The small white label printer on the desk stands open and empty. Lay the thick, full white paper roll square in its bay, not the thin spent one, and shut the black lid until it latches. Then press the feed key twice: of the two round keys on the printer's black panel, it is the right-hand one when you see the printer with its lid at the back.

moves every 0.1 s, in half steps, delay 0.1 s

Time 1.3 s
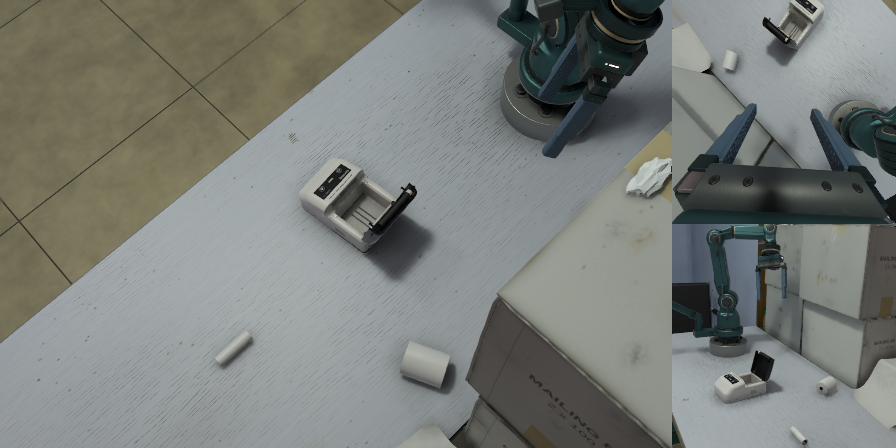C565 R544698373470594485509518598080

hold
R496502496497506494500
R493506490497516484500
R485512481490528468500
R479520468486542451500
R470530457475550439500
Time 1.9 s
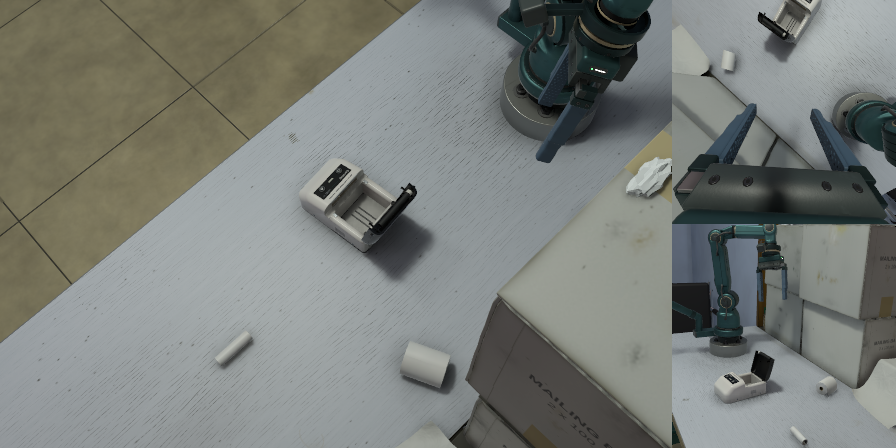C565 R543699371478596485520519596080

R463536447465556432500
R458542441457560428500
R453548432446566425500
R449554428440574425500
R445558423435582427500
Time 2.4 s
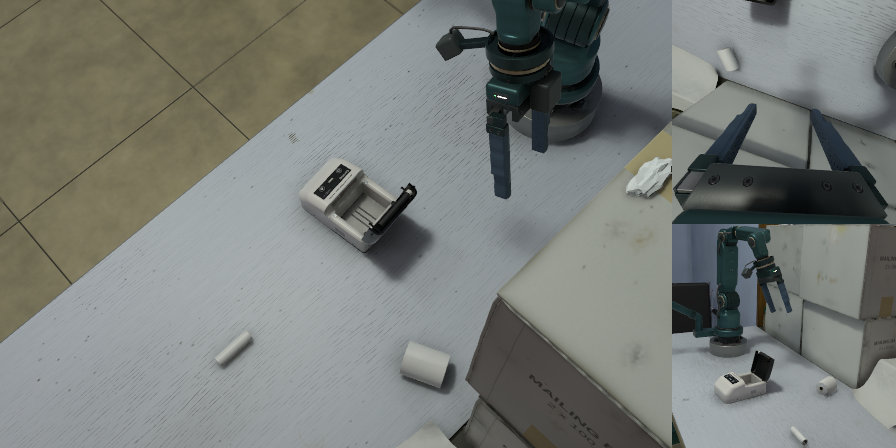C565 R536708361516591462564520574080

R440562422437586433500
R440564422445590445500
R442566423454588455500
R443568425471584467500
R446572428483578478500
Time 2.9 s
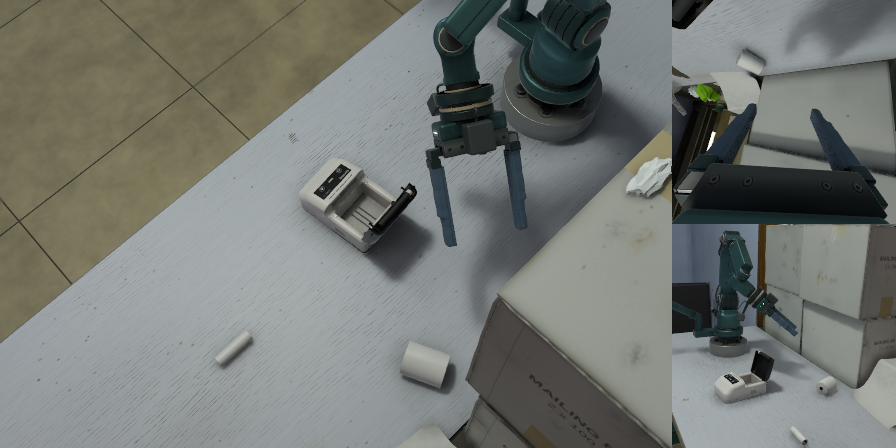C565 R526720345513560421598505520080

R449574428496570487500
R453574429506562495500
R460570434514554498500
R469562439517544498500
R479548449516532497500
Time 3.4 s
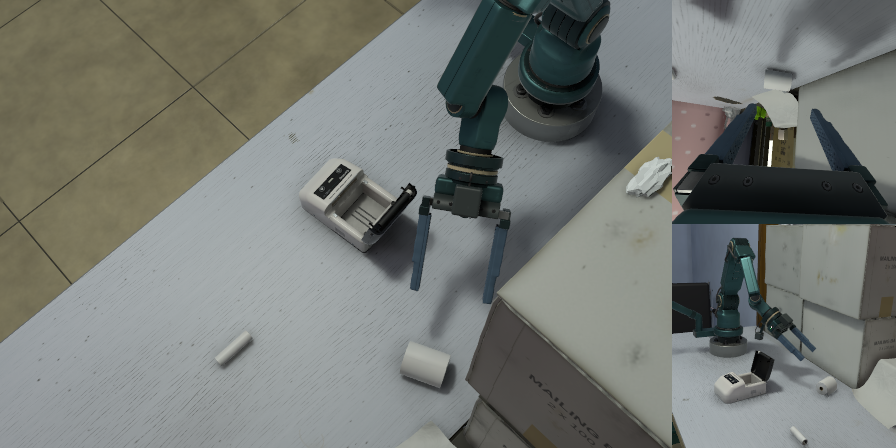C565 R515734331480559422597499475080

R488534460511522498500
R496518474
hold
R500502494500502500500
hold
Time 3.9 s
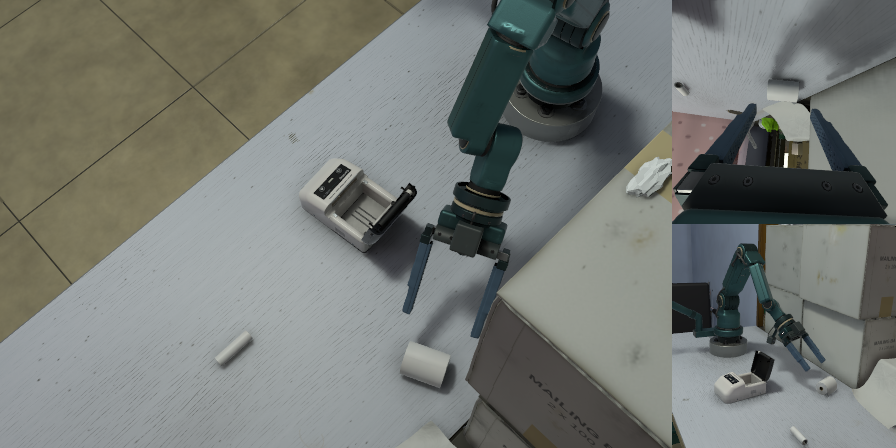C565 R513740325472564429593500463080

hold
hold
R492510488
R486522478500498500492
R479536468
R479542462500498500496
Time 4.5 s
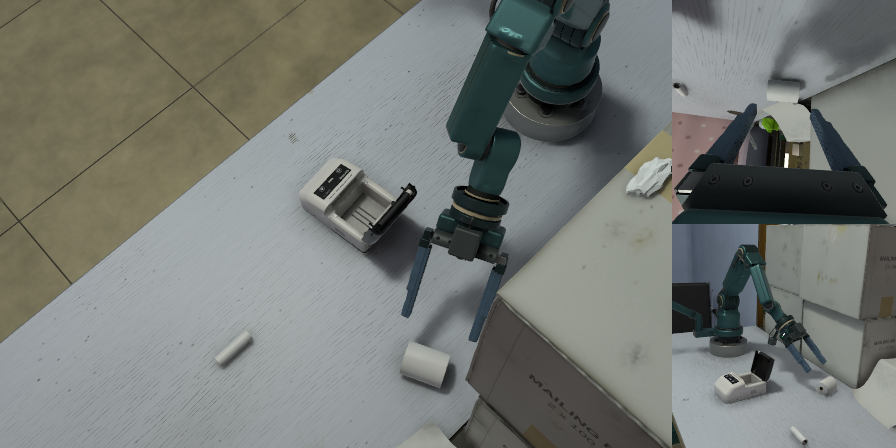C565 R512741324472564429593500463072

R482540465
R487532471
R492520483
hold
hold
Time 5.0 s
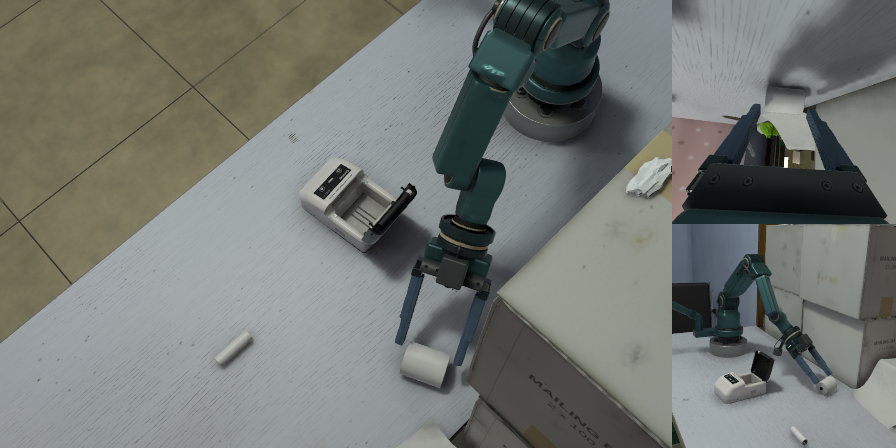C565 R509748318472564429593500464068

R499502499500500500484
hold
hold
R500500500500500500493
hold
R500500500500500500504
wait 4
R497480503493494504500
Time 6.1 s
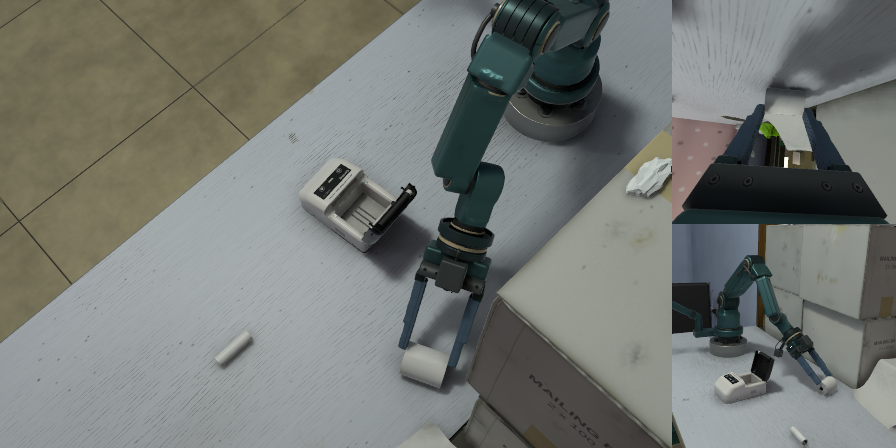C565 R509749317472564429593500464056

R494456508485488508500
R489420518477478513500
R484394530471472518500
R476372548468464524500
R470362565466462528500
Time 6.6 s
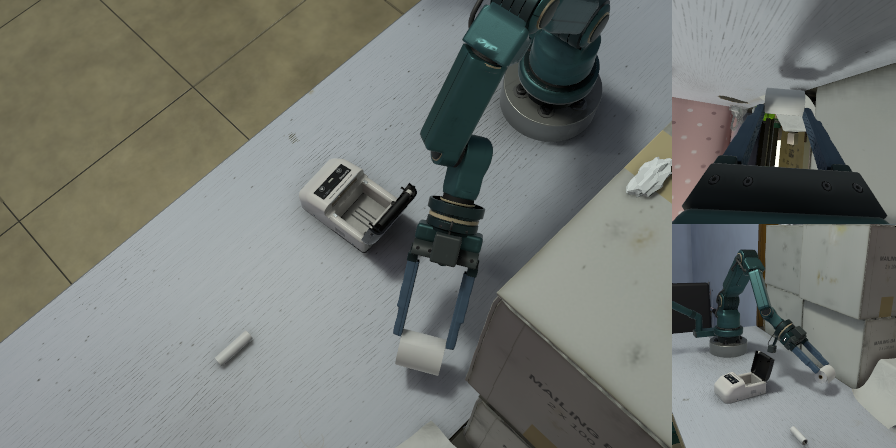C565 R507737320477553418597503474056

R463366584470460530500
R458380603479460530500
R452400621491458532500
R449422635505458533500
R445456646522456531500
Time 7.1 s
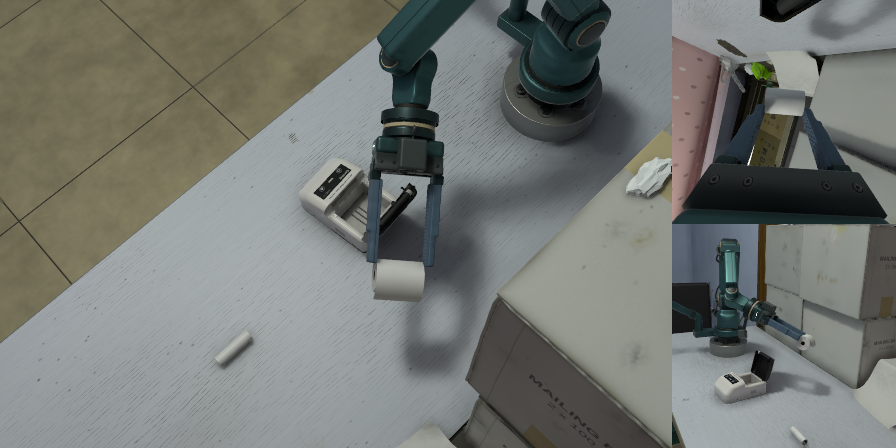C565 R499712338493536407598520500056

R444488653538456528500
R450528645553452520500
R456560628562448512500
R469586597568446504500
R479600570568444501500
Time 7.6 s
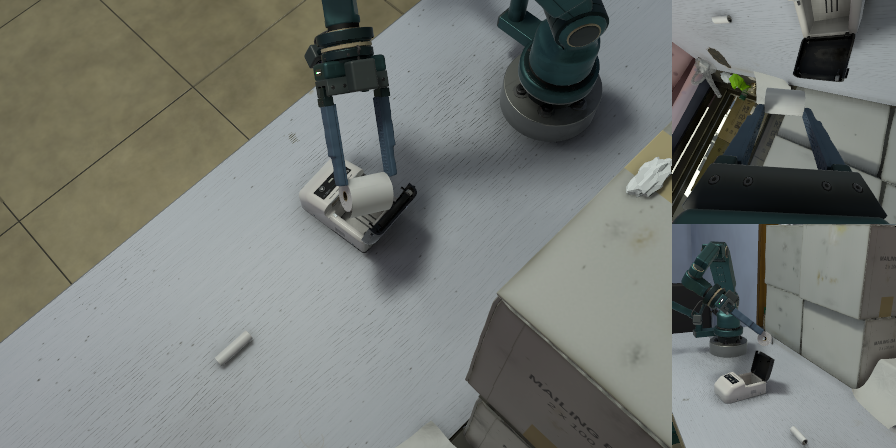C565 R490713365515560422588528539056

R491602541564448499500
R500592521557452497500
R504574507545462500500
R504554502535472500500
R503534500
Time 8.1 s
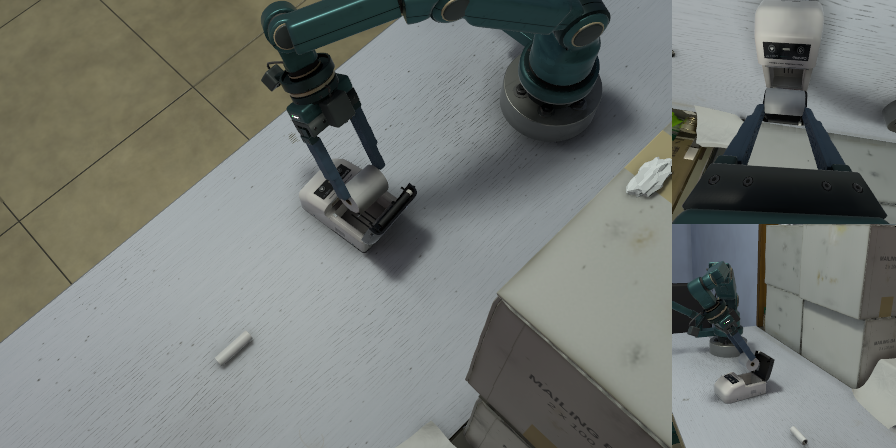C565 R489731373536584460569505572056

R501518499
hold
R500502497500498500500
hold
R500498500
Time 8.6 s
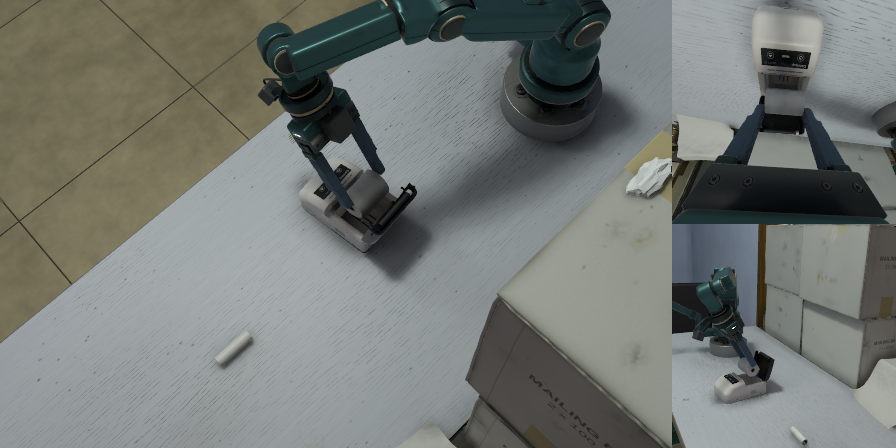C565 R489734372538587468565500576056

hold
hold
R499516499
R496534496
R496554496
R497560497
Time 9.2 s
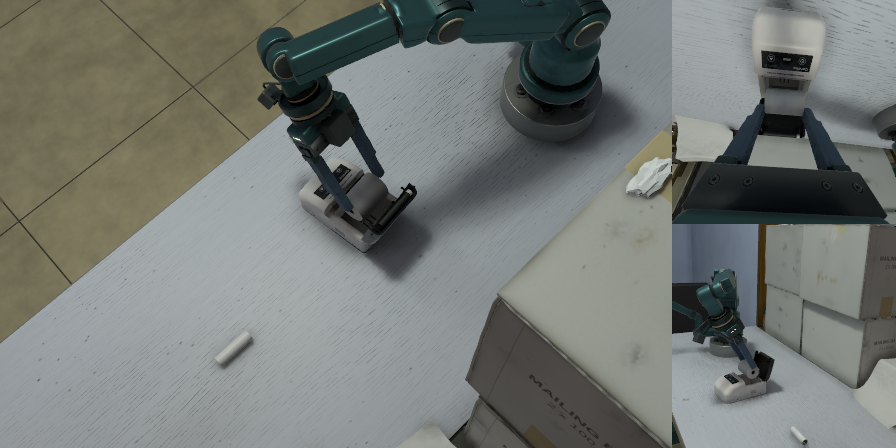C565 R489737372538587467565500576056

R499556499
R500546500
R500530500
R500516500501500501510
R500506500
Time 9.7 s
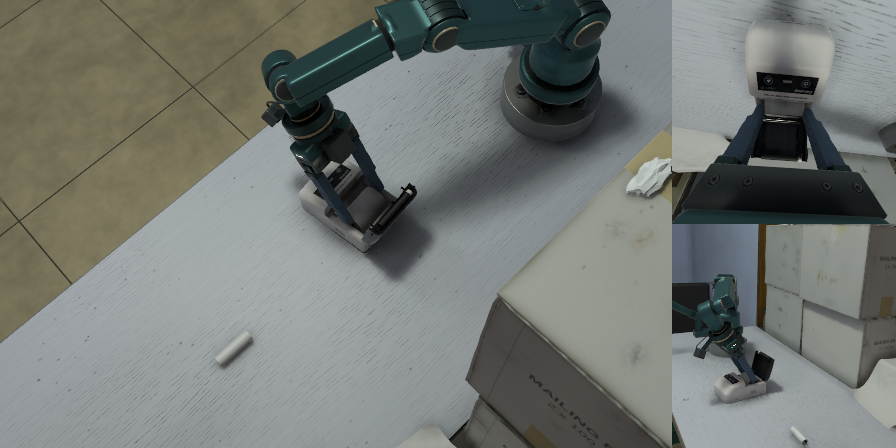C565 R489746372538586467565500576056

hold
hold
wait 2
R500472500499498499500
R503440497497498500500
R509408492495498497500
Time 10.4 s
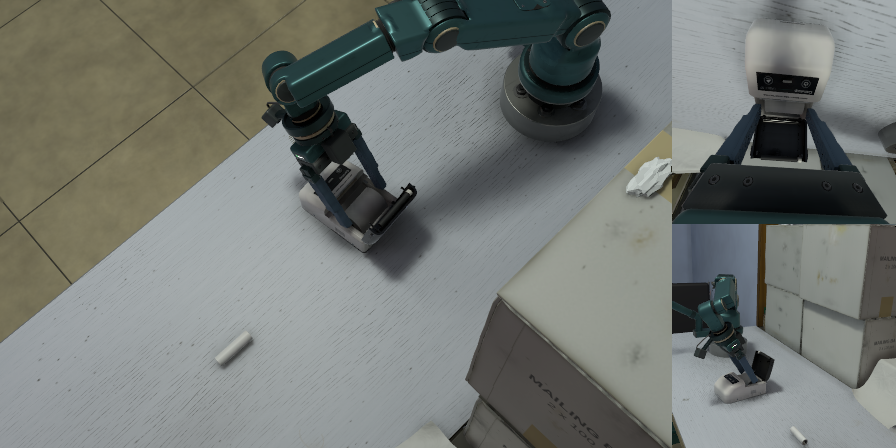C565 R489745372538587468564500576066

R521392481492500494460
R543404464491500490460
R564428448492500488460
R574466442495500488473
R570500443
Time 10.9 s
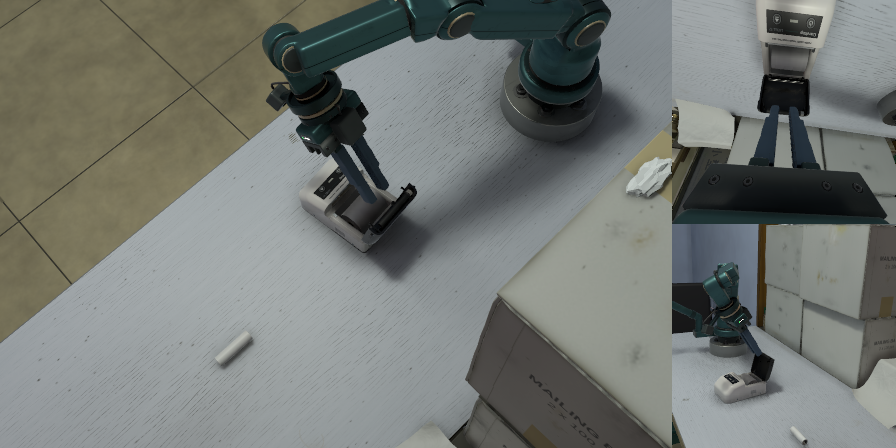C565 R495728366542583464564501577000

R555526456
R537538469
R516534488
R497522503
R476506521
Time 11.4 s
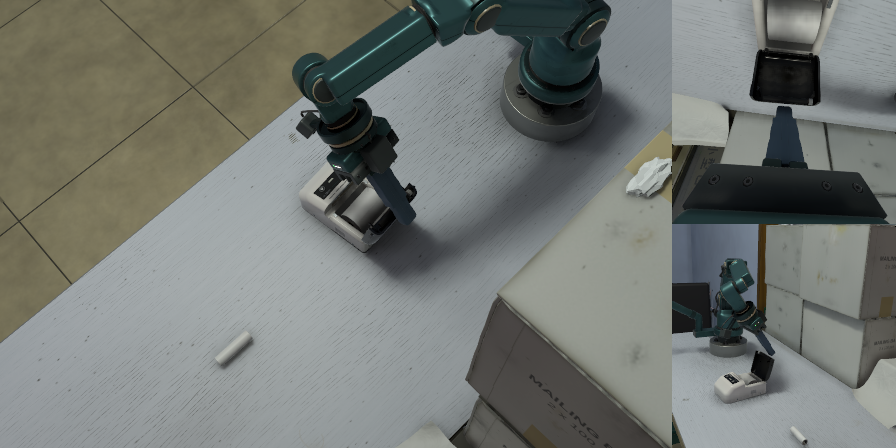C565 R504732359544582463564499577000

R457494536499500501500
R444494548
R438504553500502503500
R438518553500502506500
R441528551498502507500
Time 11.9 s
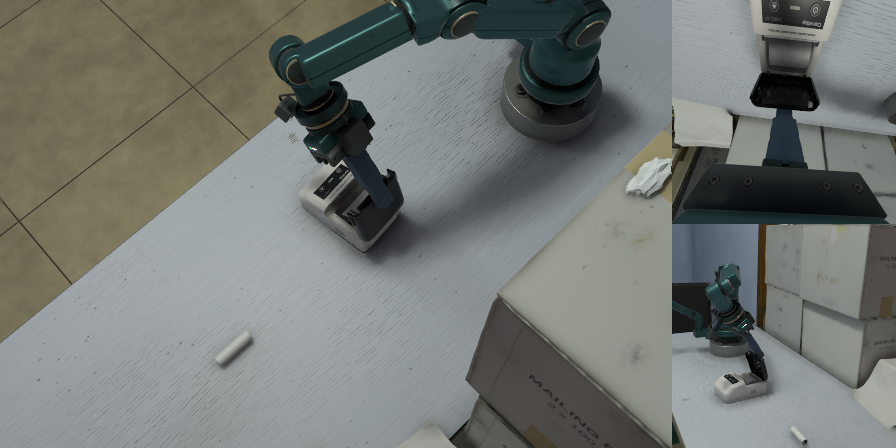C565 R495732366544582462565501576000

R447538545500502508500
R456544537498502507500
R467544527498502507500
R478538517
R488532508500500503500
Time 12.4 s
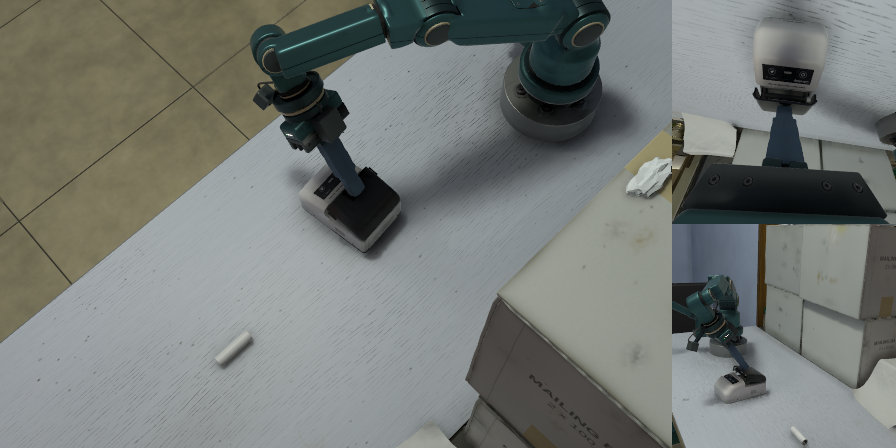C565 R486739374539583461566505575000

R496528504
R499522501
hold
hold
hold
R493498501
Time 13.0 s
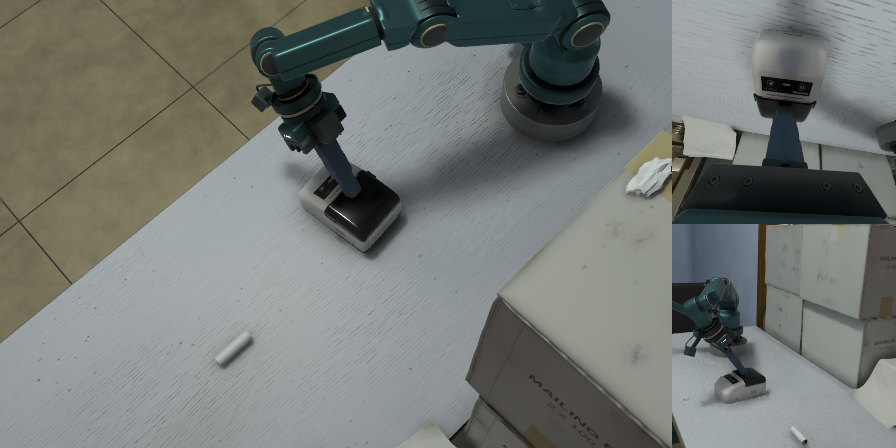C565 R485742375539583460565506576000

R484482501501498504500
R469476504498496515500
R457474503494494527500
R450484504493492534500
R450494504493492534500
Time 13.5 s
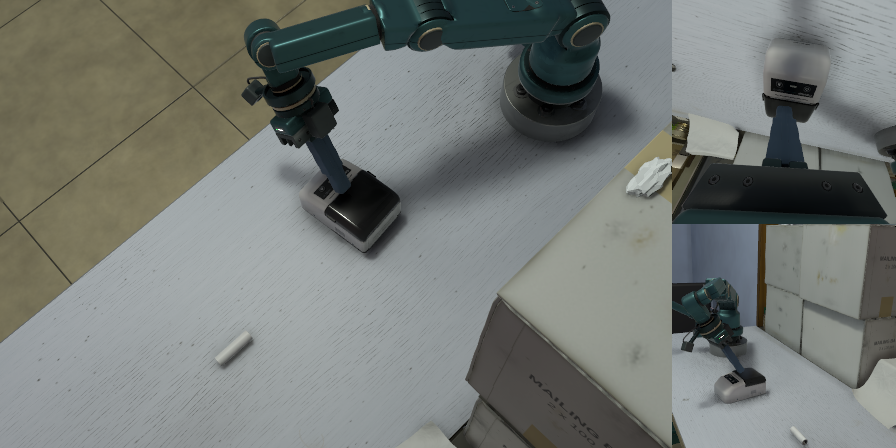C565 R481739375533585460563512577000

R460510504494494527500
R470522503
R483534502
R493538498
R499528499
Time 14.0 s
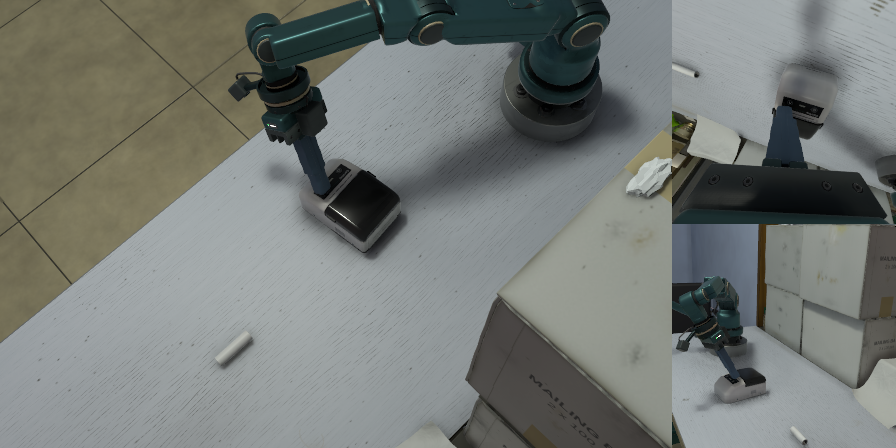C565 R474742376522588458558523578000

hold
R500496500
R497484503
R497482503
R499488501
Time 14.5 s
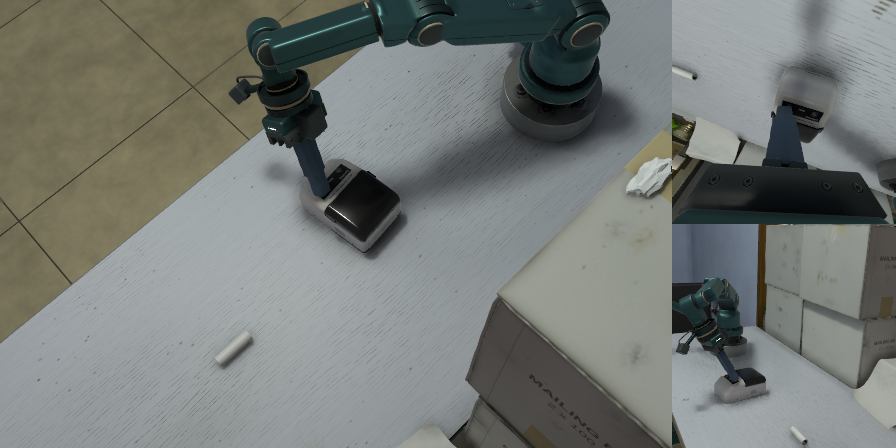C565 R474743376522588458558523578000

R501506499
R503522497
R503524497
hold
hold
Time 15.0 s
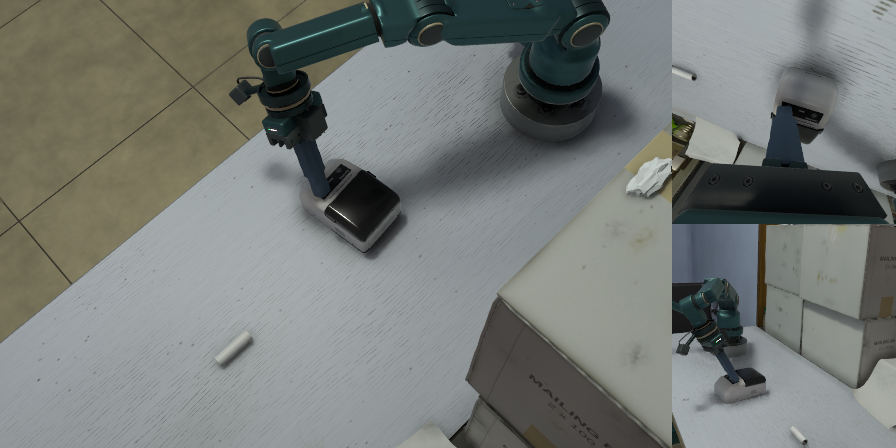C565 R474744376522588458558523578000

hold
R501508499500500500500
hold
hold
hold
R500492500
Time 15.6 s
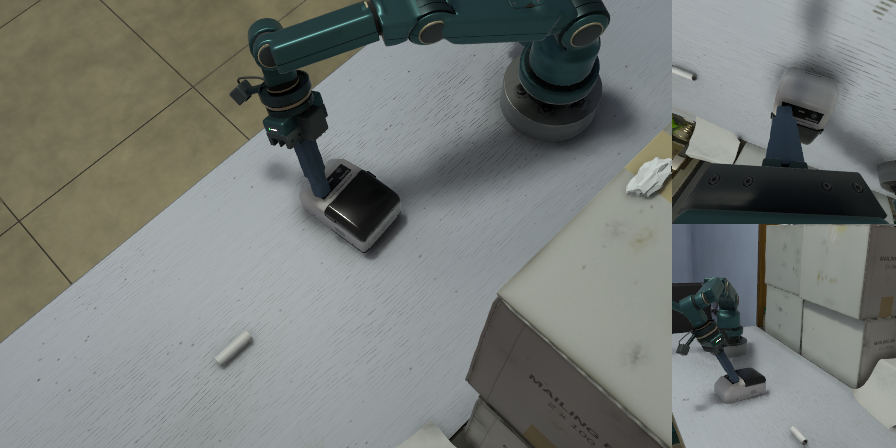C565 R474744376521588458558523578000

R497472503497504500500
R497444505490510498500
R494422508485516498540
R497412511480520496540
R498414510480520496540
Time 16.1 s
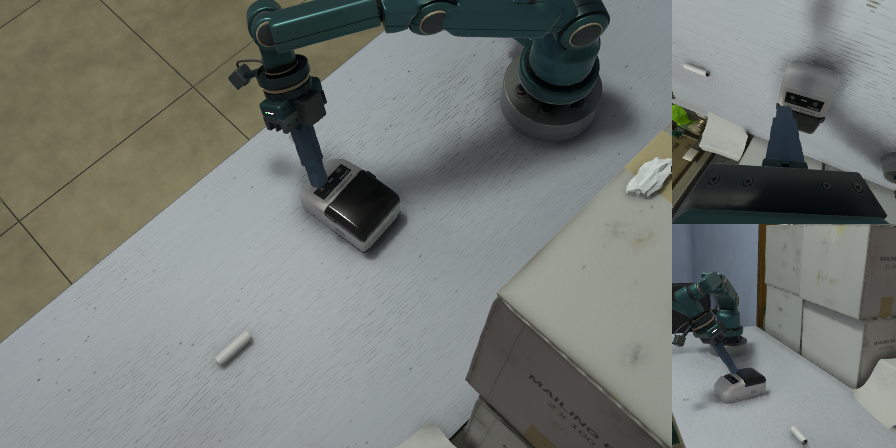C565 R473735377520586452562527574000

R501428510483516496540
R502444509486512496540
R503466506492508497540
R500482503496504498540
R500494500499502499540
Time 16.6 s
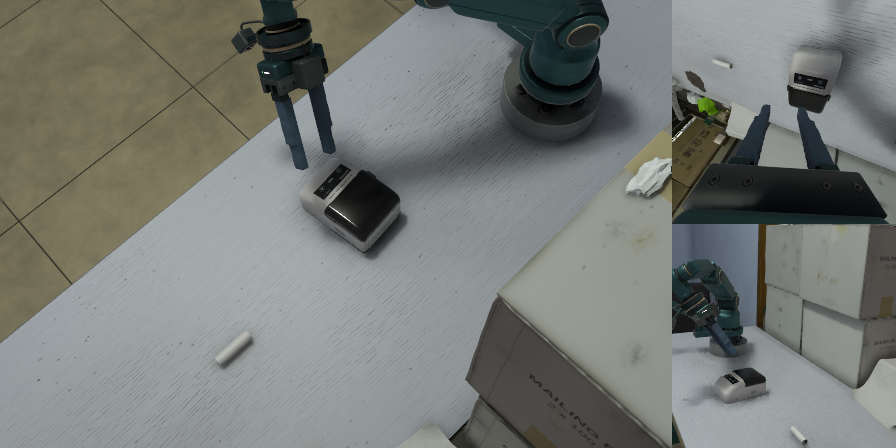C565 R473723378516580442570532564052

hold
R500500500500500500500
hold
hold
hold
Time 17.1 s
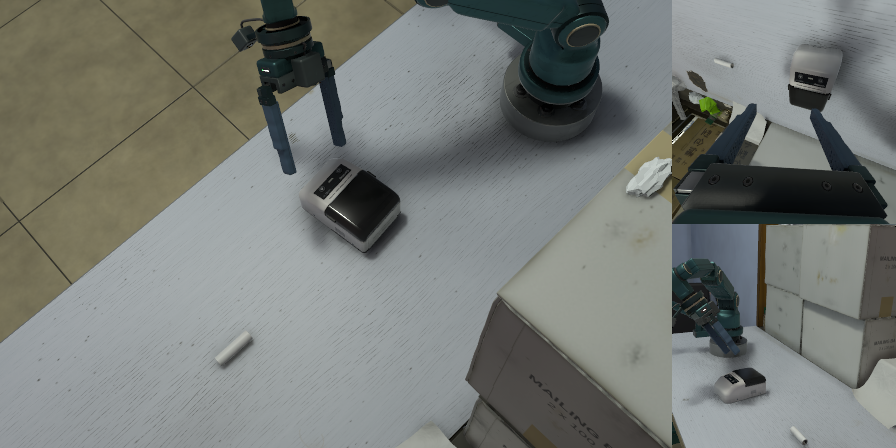C565 R473723378516580442570532564080

hold
hold
hold
hold
hold
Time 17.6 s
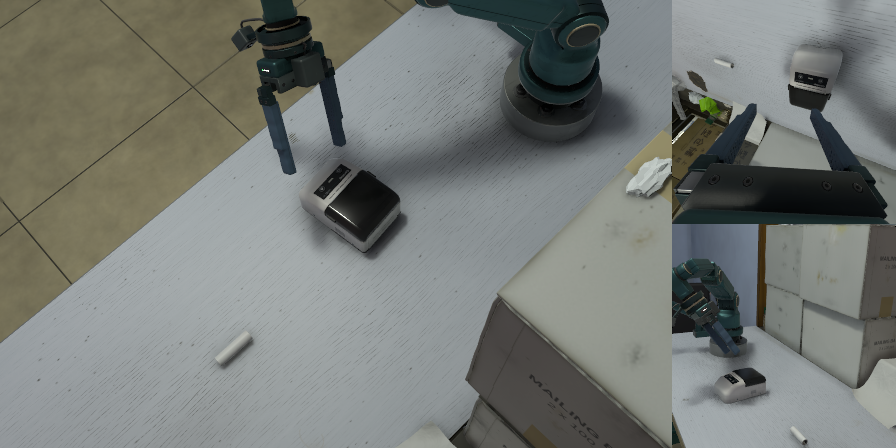C565 R473723378516580442570532564080

done
